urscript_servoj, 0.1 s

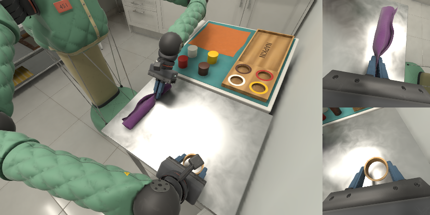R joints 72 34 -71 61 -64 76 -75, 987 -191 36, -6 70 -71, 100 8 0, 61. L joints 67 37 -77 112 -99 61 -15, 701 -43 19, 5 -57 -82, -100 -9 0, 6. Torso joints 633. Camera 1054 -334 532, -46 39 -80, 74 66 -10
servoj([1.2601, 0.5928, -1.2389, 1.0732, -1.1231, 1.3221, -1.3086]) # right
rq_move(115) # right
servoj([1.1698, 0.6466, -1.3488, 1.9515, -1.7340, 1.0624, -0.2639]) # left
rq_move(241) # left
set_torso([0.633])

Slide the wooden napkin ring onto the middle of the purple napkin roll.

servoj([1.2967, 0.6626, -1.2819, 1.1874, -1.0834, 1.3008, -1.0362]) # right
rq_move(138) # right
servoj([1.1687, 0.6461, -1.3506, 1.9515, -1.7372, 1.0622, -0.2628]) # left
rq_move(239) # left
